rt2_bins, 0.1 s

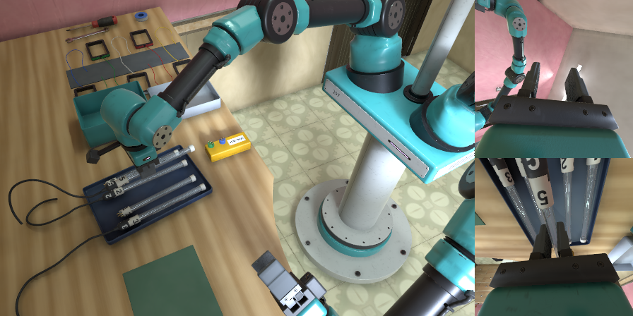R 830 -92 95, -1 0 -100, 8 -100 0, 13. L 741 318 231, 30 -79 54, 19 60 77, 46. Camera 907 518 811, -31 -57 -76, -87 49 0

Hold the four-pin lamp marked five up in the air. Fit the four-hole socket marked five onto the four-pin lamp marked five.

0 130 128 122 128 128 128 255 128 128 128 128 128 128 131
